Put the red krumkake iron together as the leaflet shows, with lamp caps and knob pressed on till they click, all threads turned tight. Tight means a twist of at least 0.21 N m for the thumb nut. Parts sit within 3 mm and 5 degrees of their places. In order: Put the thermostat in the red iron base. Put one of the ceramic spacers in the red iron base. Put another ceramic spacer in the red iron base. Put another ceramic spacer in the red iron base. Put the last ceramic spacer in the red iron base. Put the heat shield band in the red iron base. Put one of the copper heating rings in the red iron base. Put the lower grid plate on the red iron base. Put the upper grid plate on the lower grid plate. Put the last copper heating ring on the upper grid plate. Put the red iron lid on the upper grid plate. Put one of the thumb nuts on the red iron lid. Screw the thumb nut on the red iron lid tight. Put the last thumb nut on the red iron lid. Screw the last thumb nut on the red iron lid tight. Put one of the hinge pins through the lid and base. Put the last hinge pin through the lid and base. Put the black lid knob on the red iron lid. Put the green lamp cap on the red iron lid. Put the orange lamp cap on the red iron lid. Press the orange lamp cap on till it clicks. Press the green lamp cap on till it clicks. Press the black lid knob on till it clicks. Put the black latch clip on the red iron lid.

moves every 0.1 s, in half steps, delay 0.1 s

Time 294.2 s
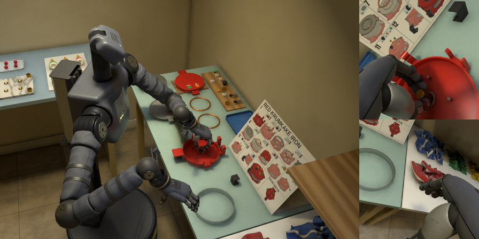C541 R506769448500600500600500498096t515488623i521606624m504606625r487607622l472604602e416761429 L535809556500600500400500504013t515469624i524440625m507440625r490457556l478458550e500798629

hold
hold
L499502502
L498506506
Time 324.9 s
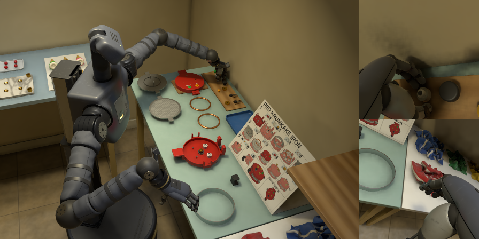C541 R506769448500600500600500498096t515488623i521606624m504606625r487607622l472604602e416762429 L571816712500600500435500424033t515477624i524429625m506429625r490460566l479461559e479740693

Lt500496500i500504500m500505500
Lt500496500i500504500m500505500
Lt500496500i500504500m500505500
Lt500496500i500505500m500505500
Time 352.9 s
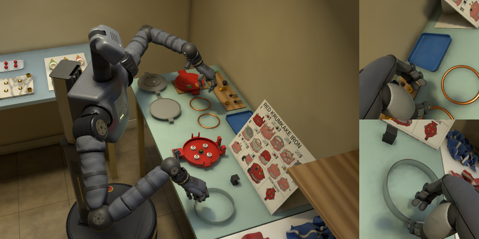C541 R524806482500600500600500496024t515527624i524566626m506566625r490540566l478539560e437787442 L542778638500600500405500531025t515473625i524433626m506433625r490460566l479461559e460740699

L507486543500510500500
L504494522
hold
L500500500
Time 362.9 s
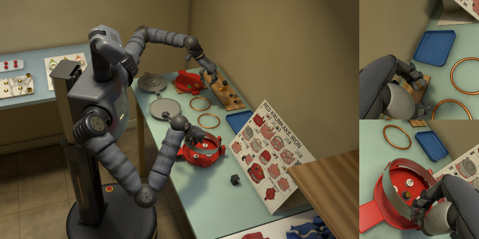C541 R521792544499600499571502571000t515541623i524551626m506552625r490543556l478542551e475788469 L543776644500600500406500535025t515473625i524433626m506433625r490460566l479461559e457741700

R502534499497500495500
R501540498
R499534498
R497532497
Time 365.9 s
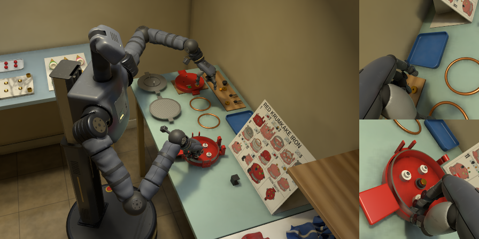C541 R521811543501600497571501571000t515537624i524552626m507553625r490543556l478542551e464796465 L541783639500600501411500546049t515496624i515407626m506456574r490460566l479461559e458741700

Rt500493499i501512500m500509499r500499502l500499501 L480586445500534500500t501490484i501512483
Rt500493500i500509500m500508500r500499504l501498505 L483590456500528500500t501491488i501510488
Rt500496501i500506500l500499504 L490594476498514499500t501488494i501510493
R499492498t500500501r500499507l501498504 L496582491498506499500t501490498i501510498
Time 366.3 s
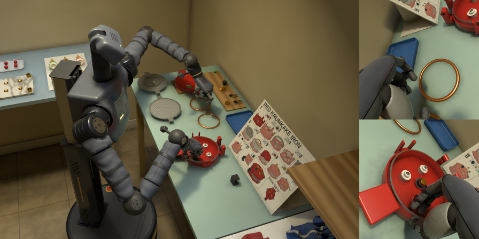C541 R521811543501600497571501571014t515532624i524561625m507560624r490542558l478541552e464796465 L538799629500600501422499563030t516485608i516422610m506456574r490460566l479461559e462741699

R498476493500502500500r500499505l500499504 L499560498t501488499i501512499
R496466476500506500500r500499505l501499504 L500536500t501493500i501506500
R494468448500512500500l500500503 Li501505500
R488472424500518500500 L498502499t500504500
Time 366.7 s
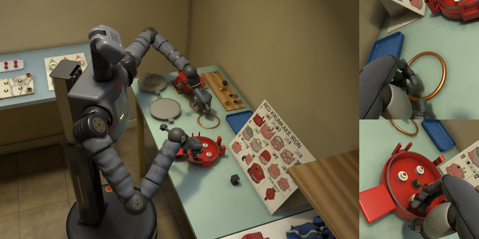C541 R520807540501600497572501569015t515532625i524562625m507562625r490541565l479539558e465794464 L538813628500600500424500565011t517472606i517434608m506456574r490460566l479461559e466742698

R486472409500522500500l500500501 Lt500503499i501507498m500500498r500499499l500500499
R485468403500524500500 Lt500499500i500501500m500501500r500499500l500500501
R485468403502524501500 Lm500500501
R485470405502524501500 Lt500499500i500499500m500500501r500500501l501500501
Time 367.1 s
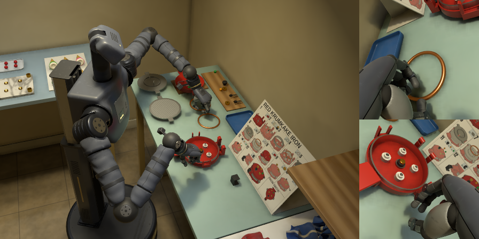C541 R517799519501600498583500556015t515532625i524562625m507562625r490540566l478539559e453788449 L537813628500600500424500565009t517472606i518438607m506457573r490459565l478461559e465742698

R485468405499524502500 Lt500498500i499499500
R485468403499522502500 Lt500499500i500499500
R485468403500522500500e435462457
R485470403500524500500e432458460
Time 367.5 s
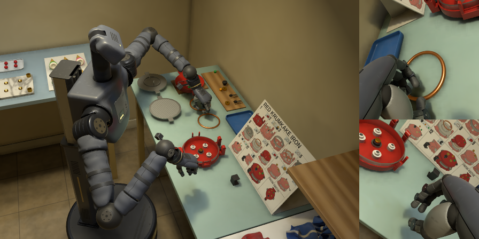C541 R514793501500600498591501543015t515532625i524562625m507562625r490540566l478539559e443781440 L537813628500600500424500565008t517470607i518437608m506456574r490459566l479461560e465742698

R485470403500524500500
R485468403500524500500
R485468405500524500500
R485468405500524500500
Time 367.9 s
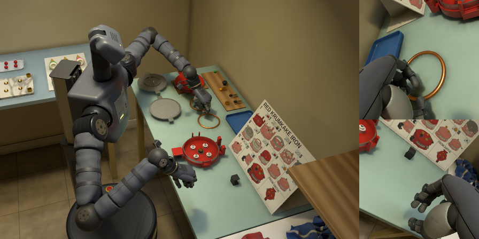C541 R511787480500600499597500526015t515532625i524562625m507562625r490540566l478539559e428771432 L537813628500600500424500565008t517470607i518436608m506456574r490459566l479461560e466741698

R485468403500522500500e436438482
R486470407500522500500e448456492
R489472414502520501500
R491476429500518500500
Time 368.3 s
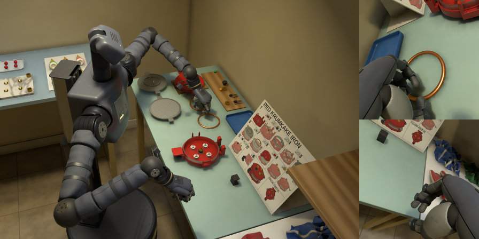C541 R507779458500600499600500507015t515532625i524562625m507562625r490540566l478539559e412758428 L537813628500600500424500565008t517470607i518436608m506456574r490459566l479461560e466741698

R492484448499512502500
R494490469499508502500
hold
hold
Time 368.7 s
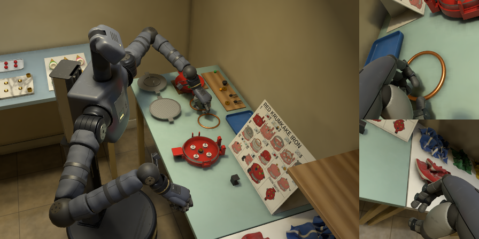C541 R506776448500600500600500499015t515532625i524562625m507562625r490540566l478539559e411760429 L537813628500600500424500565008t517470607i518436608m506456574r490459566l479461560e466741698

hold
L500516500
L502532499
L502540499
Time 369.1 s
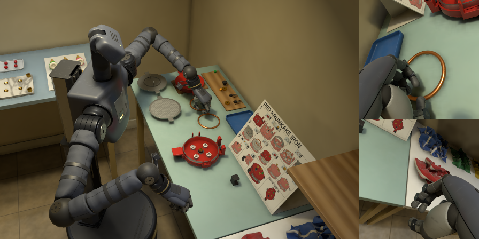C541 R506776448499600500600501499015t515532625i524562625m507562625r490540566l478539559e411760429 L537814628500600500424500565008t517470607i518436608m506456574r490459566l479461560e466741698

L502538501
R500500500 L500532500
L498526499
hold
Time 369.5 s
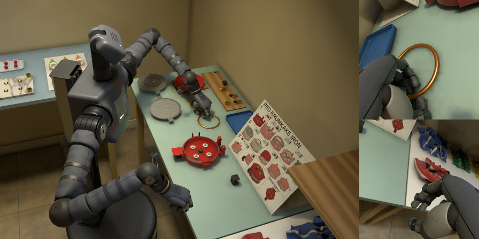C541 R506776448499600500600501499015t515532625i524562625m507562625r490540566l478539559e411759429 L538823627500600500424500565008t517470607i518436608m506456574r490459566l479461560e470742696

hold
L499508502t500495500i500504501
hold
Li500504501
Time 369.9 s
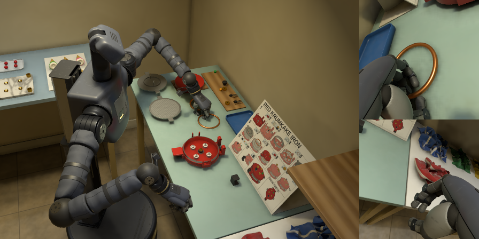C541 R506776448500600500600500499015t515532625i524562625m507562625r490540566l478539559e411760429 L538823627501600500424500565007t517469606i518437607m506456574r490459566l479461560e470742696

Li500504501
Li500504501
Lt500499500i500504500
Lt500498500i500504500
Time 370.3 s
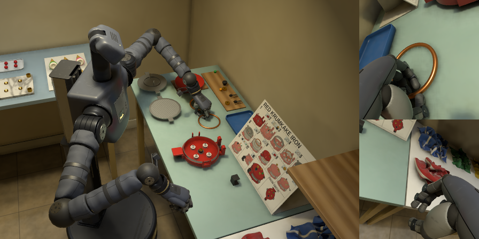C541 R506776448500600500600500499015t515532625i524562625m507562625r490540566l478539559e411760429 L538823627501600500424501565001t517465606i518441607m506456574r490459566l479461560e470742696

Li500504501
Lt500502500i500502501
Lt502492495i502508496m500500499r500500498l500500498
Lt503481488i504516489m500500497r500500497l500500497
Lt504474481i505522482
Lt504477484m500500497r500500497l501500497
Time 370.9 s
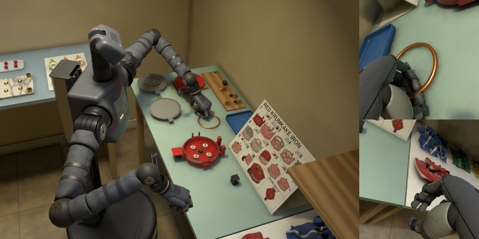C541 R506776448499600500600501499015t515532625i524562625m507562625r490540566l478539559e411760429 L538823627501600500424501565000t518462604i519445606m506456573r490459565l479461558e470742696

Lt504477485i506523483m500500497r500500497
Li505522484m500500497l501499497
Lm500500497r500500497
Lm500500497l500500498
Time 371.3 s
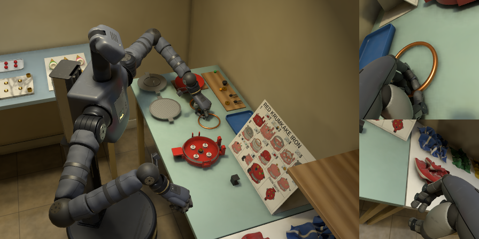C541 R506776448500600500600500499015t515532625i524562625m507562625r490540566l478539559e411760429 L538823627501600500424501565000t518460604i519444606m507456569r490460561l479460555e470742696

Li505523483m500500497r500499497l500500498
hold
L496502505m500500497r500499498l500499498
L496494505
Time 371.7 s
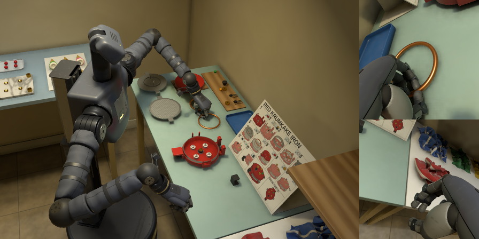C541 R506776448500600500600500499015t515532625i524562625m507562625r490540566l478539559e411760429 L538823627501600500424501565000t518460604i519445606m507456566r490459558l479460553e470742696

L496478505
L499462502i505523481m500499499r500499499l500499499
L498444493
L497424482502502501500
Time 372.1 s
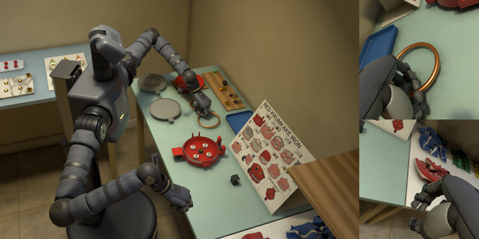C541 R506776448499600500600501499015t515532625i524562625m507562625r490540566l478539559e411760429 L537819628500600500424500565000t518460604i519445607m507456563r490459557l478459551e467742697

L493430459505504504500
L487454426507508506500
Re500500500 L484474402508510508500e584482465
L482484393509512511500
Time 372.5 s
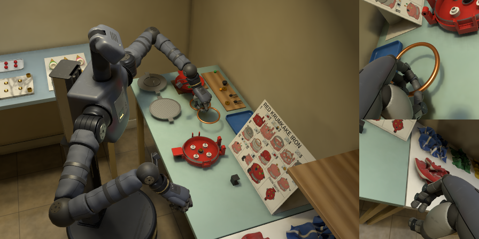C541 R506776448500600500600500499015t515532625i524562625m507562625r490540566l478539559e411759428 L535806617497600504427495568000t518460604i519445607m507455563r490458556l478459551e476739694

L482486391510512509500
L480488393508512508500
L477488394508512508500
L479488395508512510500e591476411
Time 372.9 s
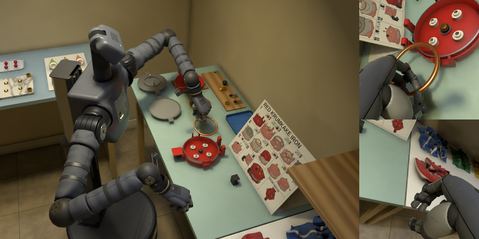C541 R506776448499600500600501499015t515532625i524562625m507562625r490540566l478539559e411759428 L531803597492599511433486573000t518460604i519445607m507455563r490458556l478459551e492736684

L481490397508510508500
L483492404508510508500
L485506427505508505500
L493524465501504502500
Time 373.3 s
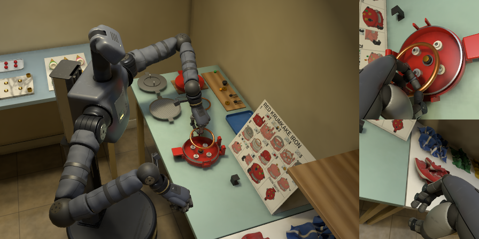C541 R506776448499600500600501499015t515532625i524562625m507562625r490540566l478539559e411759428 L527801575486597519440477577000t518460604i519445607m507455563r490458556l478459551e510732664

L498526493
hold
L499502502t504478485r499499499
hold
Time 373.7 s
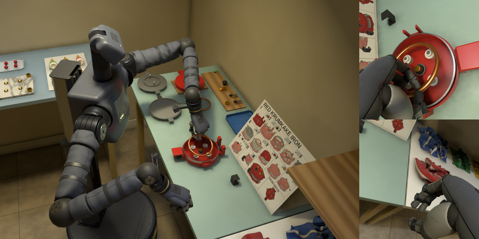C541 R506776448499600500600501499015t515532625i524562625m507562625r490540566l478539559e411759428 L526805570485597520442475578000t518460604i519445607m507455563r490458556l478459551e514734659

hold
L505506497497500503500
L509514496496500507500
L509518498496500507500
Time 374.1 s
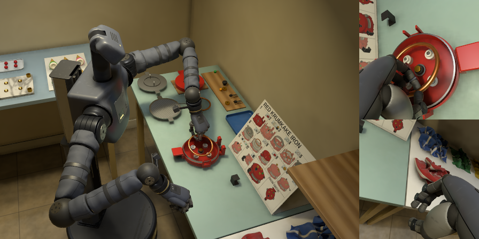C541 R506776448500600500600500499015t515532625i524562625m507562625r490540566l478539559e411760428 L526806570484597519443475578000t518460604i519445607m507455563r490457556l478459551e514735659

L502520499
L500520500
L498520501e502506494
L497520503t504479486i506523480e501504496
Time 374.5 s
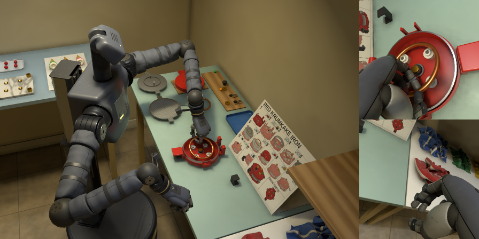C541 R506776448499600500600501499015t515532625i524562625m507562625r490540566l478539559e411760428 L527810570481597517443475578000t518460604i519445607m507455563r490457556l478459551e514737658

L497518503
L499520504
L499520504
L499510502
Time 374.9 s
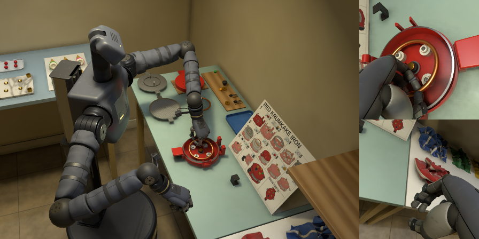C541 R506776448499600500600501499015t515532625i524562625m507562625r490540566l478539559e411760428 L527814570481597517443475578000t518461605i519445607m507455563r490457556l478459551e514739658

hold
hold
hold
L500500500
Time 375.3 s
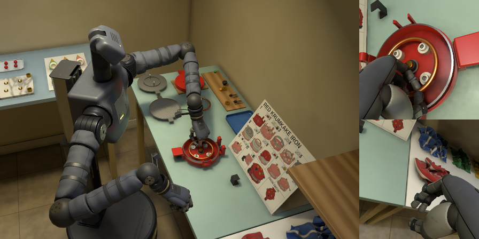C541 R506776448499600500600501499015t515532625i524562625m507562625r490540566l478539559e411760428 L526816570481597517443475578000t518461605i519445607m507455563r490457556l478459551e514740658

Lt502483490i504518485
Lt501494497i502507496
Lt500501500i500499500
Lt500502500i499498500
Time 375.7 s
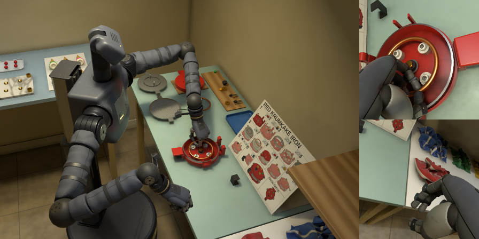C541 R506776448499600500600501499015t515532625i524562625m507562625r490540566l478539559e411760428 L527816570481597517443475578000t518461605i520445607m507455563r490457556l478459551e514740658

Lt500503500i499497500
Lt500504500i499496500
Lt500505501i499494500m500501505r500502504l500500503
Lt500504501m500502507r500501504l500501503
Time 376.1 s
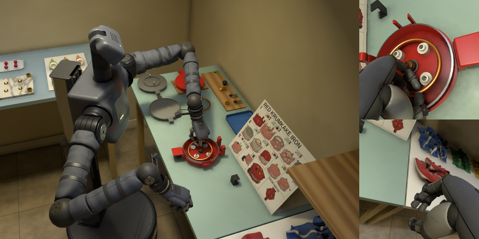C541 R506776448499600500600501499015t515532625i524562625m507562625r490540566l478539559e411760428 L526816570481597517443475578002t518465605i518441607m507455563r490457556l478459551e514740658

Lt500503501m500501509r500502507l501502506
Ll500501503
Lm500499504r500500504l501502503
L500490500t500501500r500500502l501501503
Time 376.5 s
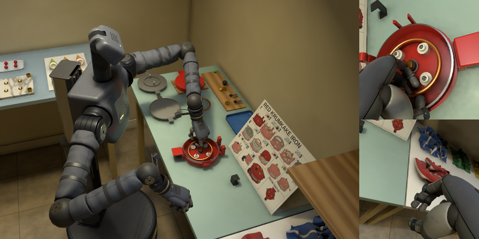C541 R506776448499600500600501499015t515532625i524562625m507562625r490540566l478539559e411760428 L527816570481597517443475578006t518468606i518437607m507457572r490459562l478460556e514740658

L500476500r500500502
L500464500m500500501r500500502
L500456500r500500502l500499501
L500444500
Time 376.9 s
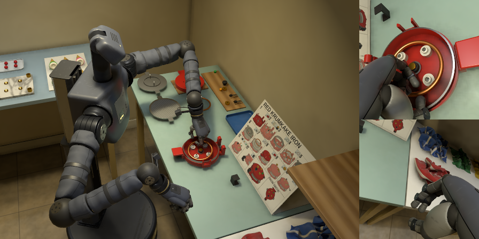C541 R506776448499600500600501499015t515532625i524562625m507562625r490540566l478539559e411760428 L527810570481597517443475578007t518469606i518436608m507456574r490459565l479461559e513737659

L500436500e495464503
L498446499
L498462499
L499482502
